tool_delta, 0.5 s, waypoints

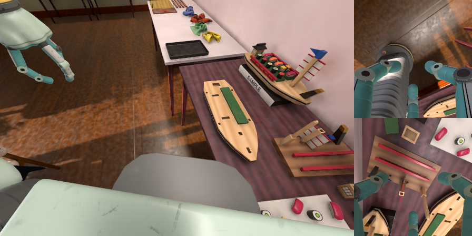R 612 305 146, 0 100 0, -100 0 6, 91, tips 0 -53 147, 46 27 147, -46 27 147. L -342 227 324, 1 100 0, -15 0 99, 46, tips 0 31 146, 26 -15 147, -27 -15 147. Base. Camera 586, 0 81 59, 100 0 0

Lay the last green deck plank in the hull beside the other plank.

R586393600501500464501i500500500m500500500 L500500500500500500501t500500501i501500500m500500500 B500500500
